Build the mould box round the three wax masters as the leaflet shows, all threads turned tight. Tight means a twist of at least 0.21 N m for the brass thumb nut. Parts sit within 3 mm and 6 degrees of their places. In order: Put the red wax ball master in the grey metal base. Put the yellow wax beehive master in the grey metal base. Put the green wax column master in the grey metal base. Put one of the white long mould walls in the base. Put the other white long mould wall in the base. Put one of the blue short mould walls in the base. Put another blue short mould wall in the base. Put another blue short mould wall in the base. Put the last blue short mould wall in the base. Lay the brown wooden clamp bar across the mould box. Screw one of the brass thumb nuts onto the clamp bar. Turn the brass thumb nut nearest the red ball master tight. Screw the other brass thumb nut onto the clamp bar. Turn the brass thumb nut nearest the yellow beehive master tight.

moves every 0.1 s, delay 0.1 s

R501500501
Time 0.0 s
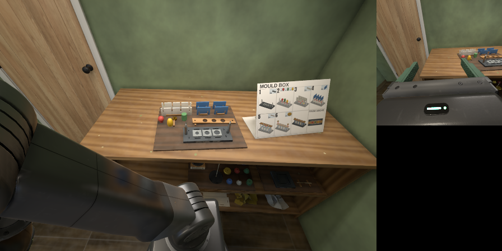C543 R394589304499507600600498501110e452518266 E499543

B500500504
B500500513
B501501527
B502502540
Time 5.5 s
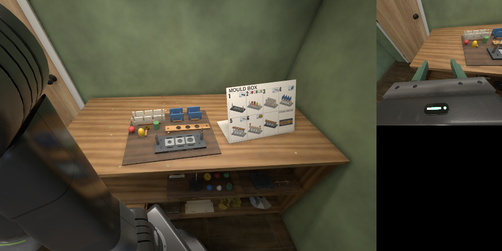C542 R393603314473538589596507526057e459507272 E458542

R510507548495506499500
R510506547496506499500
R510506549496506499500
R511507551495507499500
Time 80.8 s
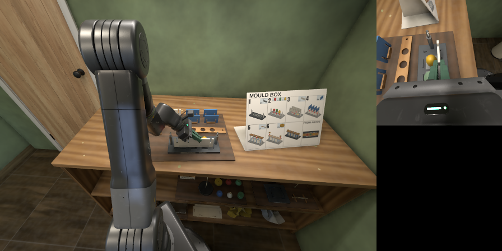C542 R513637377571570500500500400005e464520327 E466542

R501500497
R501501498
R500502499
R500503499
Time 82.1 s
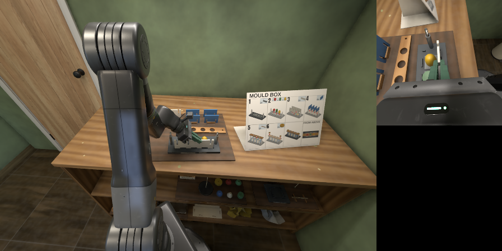C542 R513638377573569500500500400005e463521330 E466542

hold
R499497499
R499488499
R499478501
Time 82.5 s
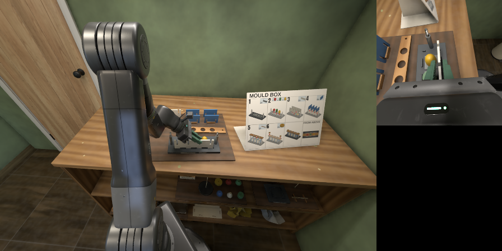C542 R513638377573569500500500400017e463521329 E466542

R493473510
R485473522
R478482534500500499500
R474493542
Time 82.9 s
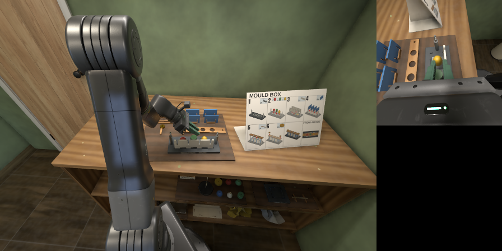C542 R507626386573569500500500400017e460519325 E466542

R471499545
R471499545
R471499545
R472500545
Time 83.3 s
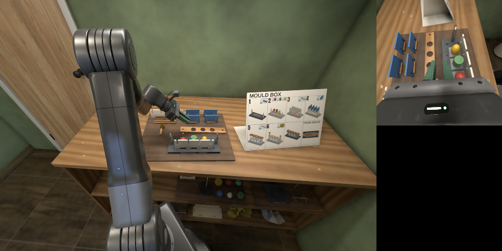C542 R495626406573568500500500400017e453526337 E466542

R472499544
R471499544501500499500
R471499544
R472500544
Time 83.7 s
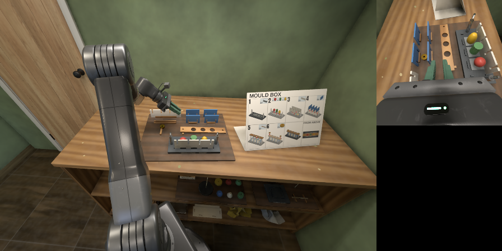C542 R484626423574568500499500400017e448534346 E466542

R473500544500500500500
R473502543
R478507535
R484513524501500499500
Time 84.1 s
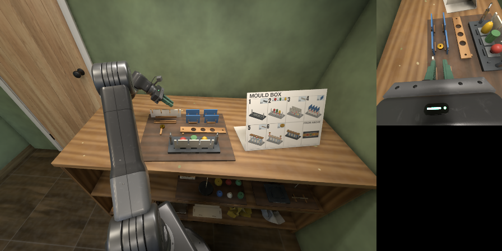C542 R472628443573568499499500400017e440552360 E466542

R492514511
R497511502
R500505499
hold
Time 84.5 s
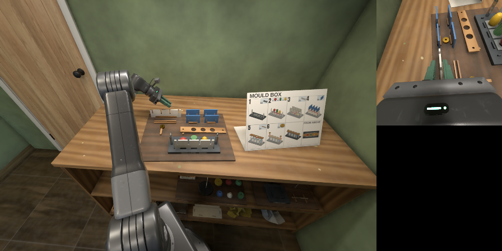C542 R470633446574567499499500400017e438558363 E466542

hold
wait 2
R499506497500500500509
R499513497
R499517497
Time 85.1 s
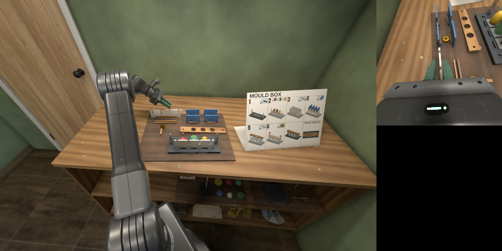C542 R470636446574567499499500400017e438559364 E466542

R499517498500499500500
R499513498
R500508498
R500503499
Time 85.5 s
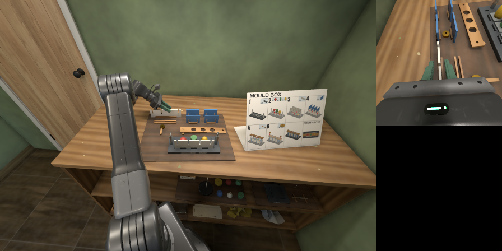C542 R469642446574567500500500400026e438561365 E466542

hold
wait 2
R500499499500500500474
hold
hold
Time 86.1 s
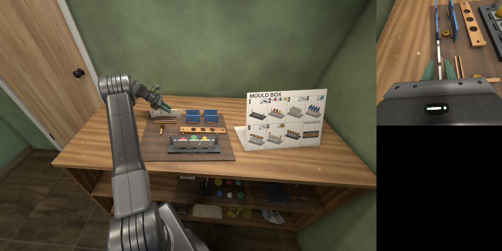C542 R469642446574567500500500400025e438561365 E466542

hold
hold
hold
R500492498
R500481498
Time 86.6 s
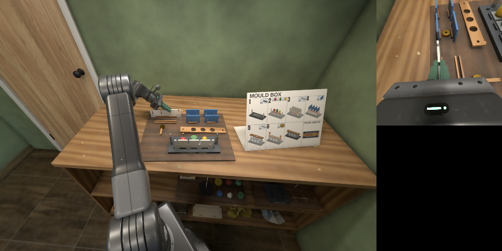C542 R469642446574567500500500400005e438561365 E466542

R501468497
R504458493
R511457484
R521465472
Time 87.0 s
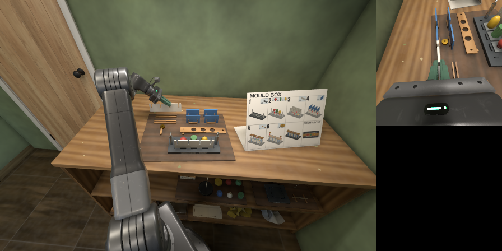C542 R471628444574567500500500400005e439555361 E466542

R529478462
R532489458
R533497456
R533499456
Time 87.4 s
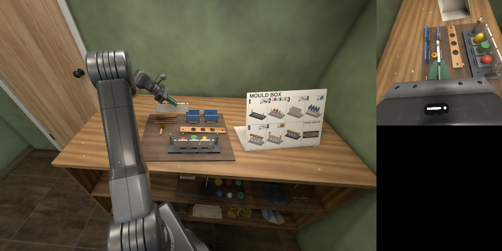C542 R483620428574567500500500400005e446539350 E466542

R534499455
R534499455
R534499456
R533499456
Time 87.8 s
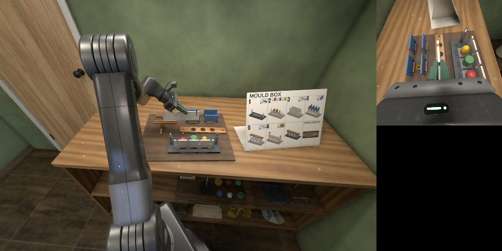C542 R500621408574567500500500400005e456525336 E466542

R532502457
R531508459
R523518469
R510529484500501500500
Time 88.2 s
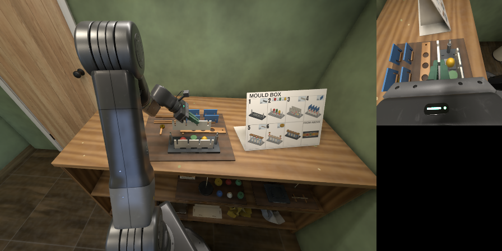C542 R512625392574567500500500400005e462520329 E466542

R501530496
R499521500
R499511499
hold
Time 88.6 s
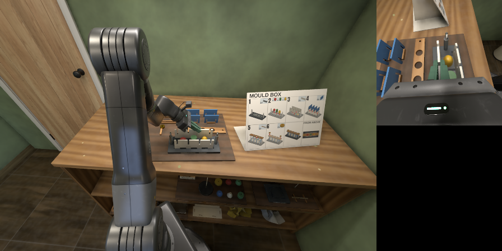C542 R513635390574567499499500400005e462524335 E466542

hold
R500499499
R500499499
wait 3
R499500499500500501500
R499502499500499502500
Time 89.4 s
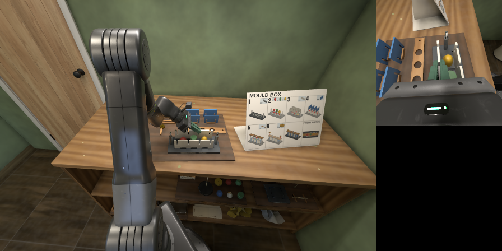C542 R513635390574567499499500400005e462524335 E466542

R499503498500499502500
R500503498
hold
R501500500
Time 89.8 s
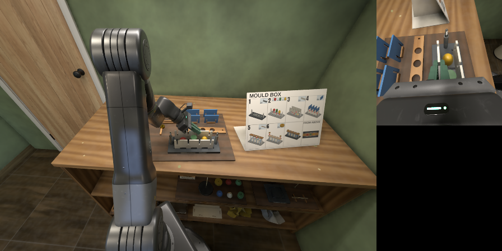C542 R513636390573569500500500400005e463524335 E466542

R501500500
R501500500
R501500500
R500501500
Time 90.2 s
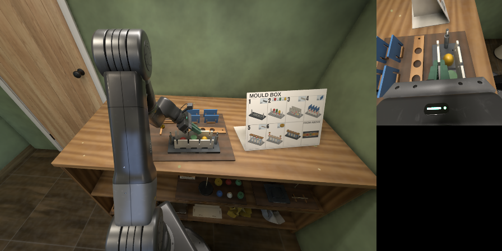C542 R513637391573569500500500400005e463525336 E466542

R499502499
R499503498500500499500
R498503498500500498500
hold
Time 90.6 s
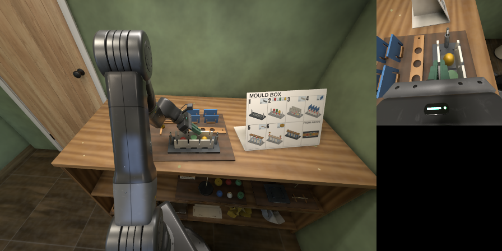C542 R513638391573568500500500400005e463525336 E466542

hold
hold
R500500498500500500512
hold
hold
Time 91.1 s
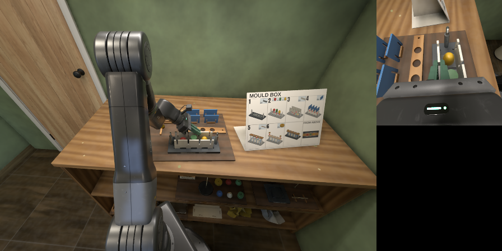C542 R513638391574567500500500400005e463526337 E466542

hold
R499497499
R499488500
R500479501501500501500
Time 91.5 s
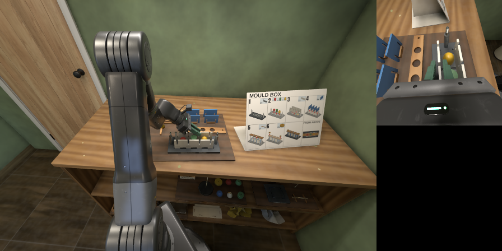C542 R513637391574567500500500400017e462525336 E466542

R502477505501500506500
R505480512500500512500
R510487527500500516500
R516493539500500516500
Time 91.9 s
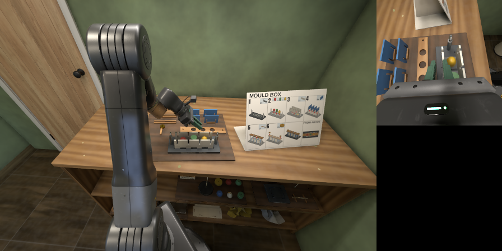C542 R514629395565576500500500400017e464522331 E466542

R519499546500500516500
R519501547500500517500
R518501547500500518500
R518501546500500518500
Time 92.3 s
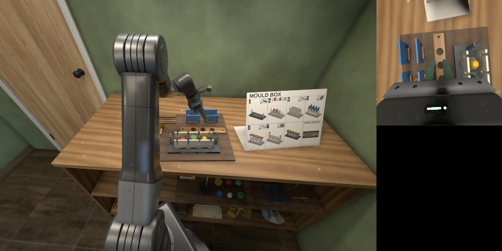C542 R523629417541591500500500400017e473530342 E466542

R518501547501500518500
R519500547501500517500
R518501545501500516500
R516504542501501515500
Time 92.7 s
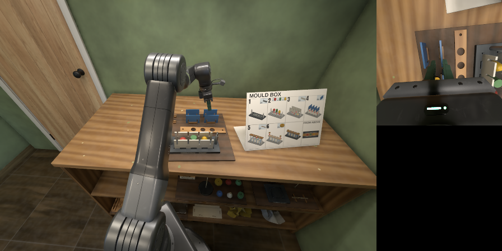C542 R530630435519598500500500400017e481541353 E466542

R511508528501501513500
R504511514501500511500
R501510504501500506500
R500509500
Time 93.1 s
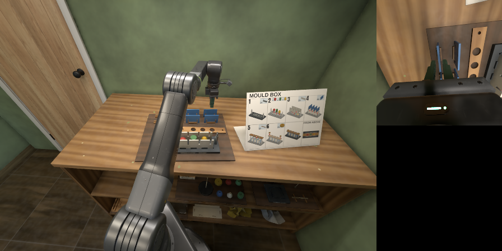C542 R534634446501600500499500400017e490559364 E466542

R500506499
R500501499500500500500
hold
hold
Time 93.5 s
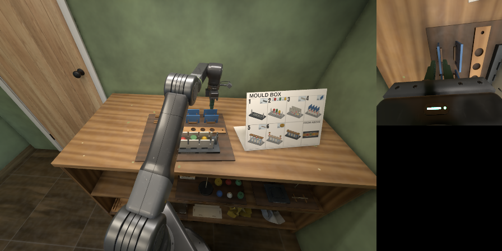C542 R534636446500600500499500400017e491561365 E466542

hold
R498508498501499500509
R496516498
R497516498
R499511499
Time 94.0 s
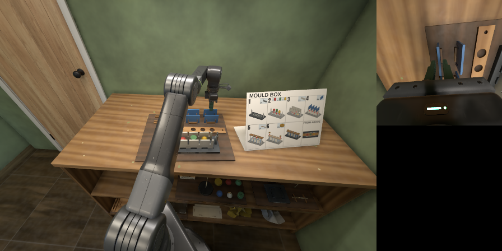C542 R533642446500600501500501400026e491561365 E466542

R500505498
hold
R499499499
hold
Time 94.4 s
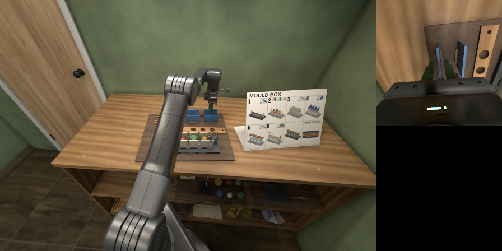C542 R533643446500600501500501400026e491562365 E466542

hold
R500499498
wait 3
R500499499500500500474
hold
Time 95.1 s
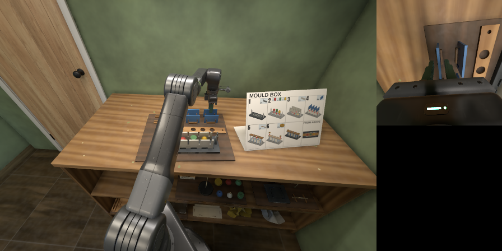C542 R533643446500600501500501400026e491562365 E466542

hold
hold
hold
hold
R499493499500501500500
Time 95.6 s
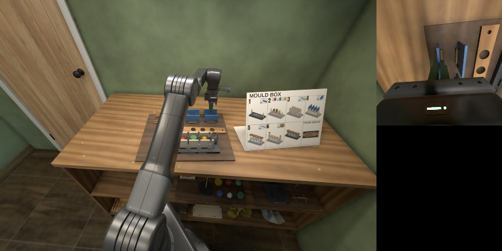C542 R533643446500600500500500400005e491562366 E466542

R499483499500502500500
R500470498500508500500
R500460497500516500500
R499455493500524500500
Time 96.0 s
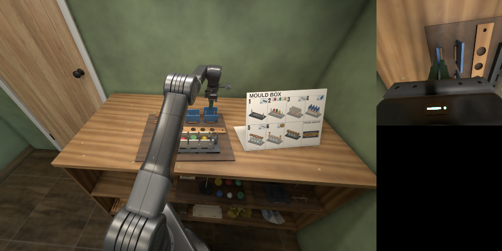C542 R533635446500600500491500400005e491559364 E466542

R498458485500528500500
R497466474500529500500
R496476463500529501500
R495486454500529501500
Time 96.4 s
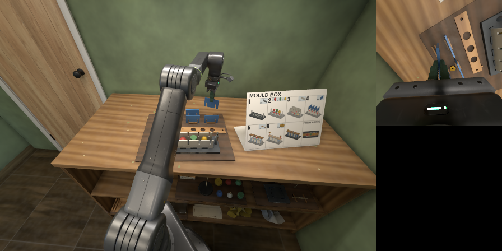C542 R532619438500600501452501412005e489545354 E466542

R494494448500529500500
R493498445499528500500
R492498443499528500500
R493498443500528500500
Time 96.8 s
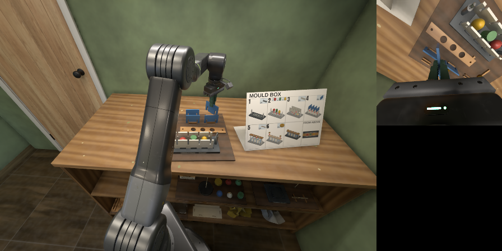C542 R530617419500600501423500436005e486532341 E466542

R493499443500527500500
R494500445499526500500
R493502448499525500500
R495505458500522500500
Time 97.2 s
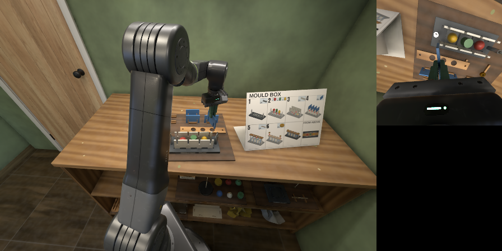C542 R527617396500600501404500472005e482520324 E466542

R497508474500518500500
R498511489499513501500
R498511497
R499508499500501500500
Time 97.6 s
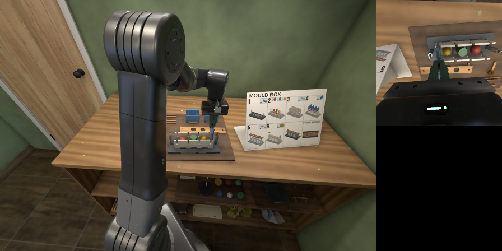C542 R525621384499600500400499500005e481516317 E466542

hold
hold
hold
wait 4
R499502500500500499500
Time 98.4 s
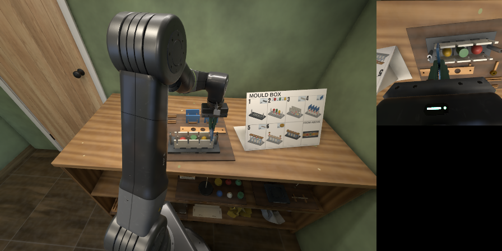C542 R525623384500600500400500500005e481517317 E466542

R498504501
R498505500
R499506499
R500509499
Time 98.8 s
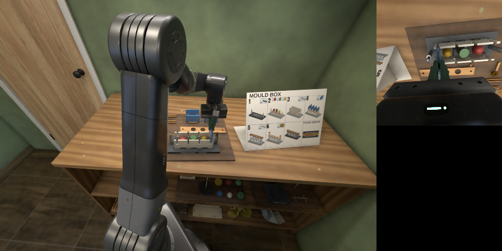C542 R525625384500600500400500500005e481517319 E466542

R500511499
R499511499
R499511499
R499510499
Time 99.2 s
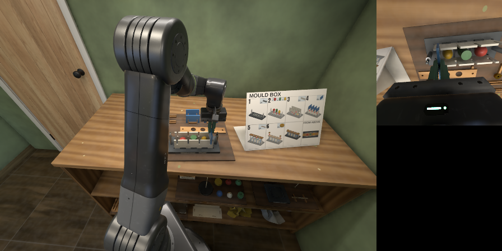C542 R525630384500600500400500500005e482518321 E466542

R499509500
R499510500
R500511499
R500511499
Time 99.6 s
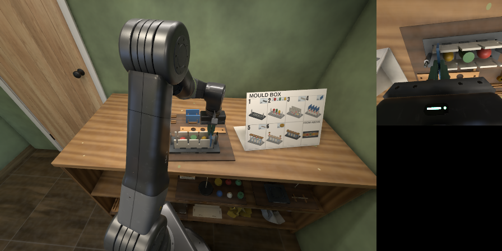C542 R525635384500600500400500500005e483520323 E466542

R499511499
R499509499
R500506499
R500503499
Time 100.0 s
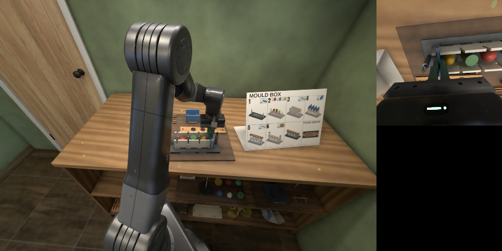C542 R525639384500600500400500500005e484521326 E466542

R499502499
hold
hold
R499500499500500500512
hold
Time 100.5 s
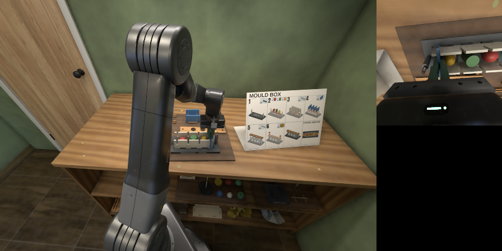C542 R525639384501600500400501500005e484521326 E466542

hold
hold
hold
hold
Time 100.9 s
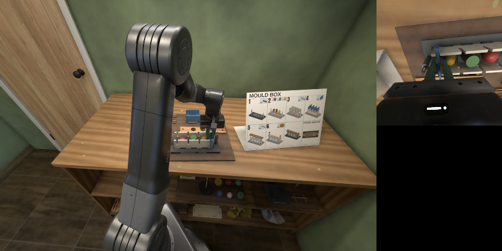C542 R525640384501600500400501500017e484521326 E466542

R500494499
R500484499
R500478500500495500500
R501479503500487500500
R502484509500479500500
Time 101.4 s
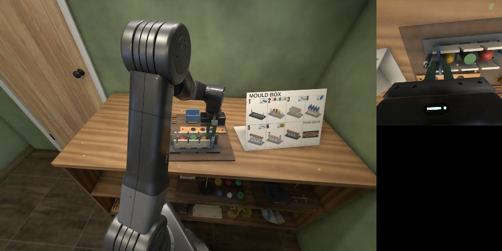C542 R525634384501600500400501497017e483519323 E466542

R503488518500474500500
R504492529500471500500
R506496538500471500500
R507498540500471500500
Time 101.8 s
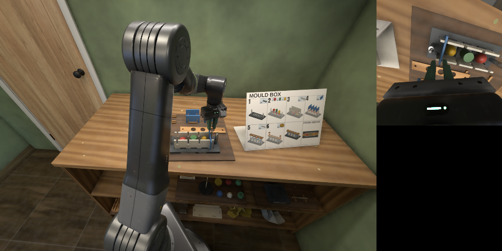C542 R527629394500600500410500457017e484523329 E466542

R506499538500471500500
R505499535500471500500
R506499534501471500500
R507500537501471500500
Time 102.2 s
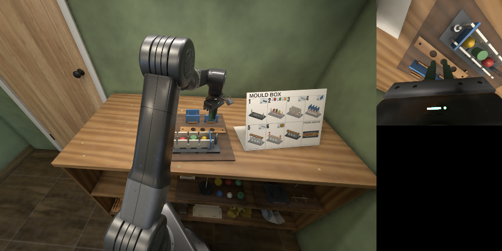C542 R530628410500600500436500423017e487531340 E466542

R507501542501471500500
R506502540500471500500
R505504531500472500500
R503506519501475500500
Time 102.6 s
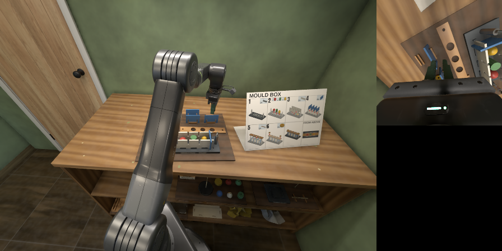C542 R533629425500600500470500405017e489540349 E466542

R502509508501481500500
R501510502501488500500
R500510499
R499508498
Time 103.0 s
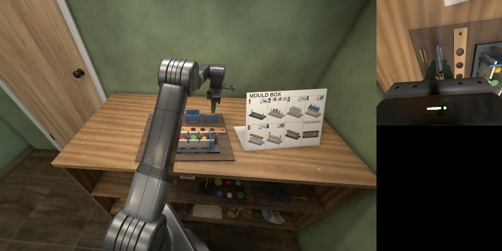C542 R534634431500600500500500400017e490546354 E466542

hold
R500500499
hold
hold
hold
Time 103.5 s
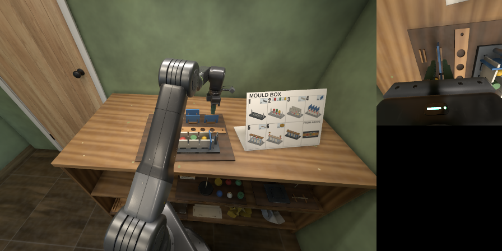C542 R534635431500600501499501400017e490546354 E466542

R498508499500500500509
R497516499499499500500
R497517499
R499511499
R500505499
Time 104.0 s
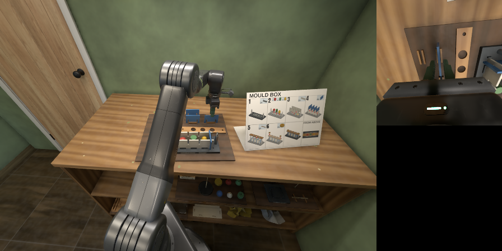C542 R533641431500600499500499400026e491548356 E466542

R500501499
hold
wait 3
R499499498501500499474
hold
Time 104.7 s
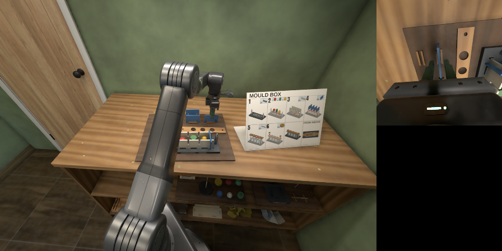C542 R533642431500600500500500400026e491548356 E466542

R500499499500500500500
hold
hold
hold
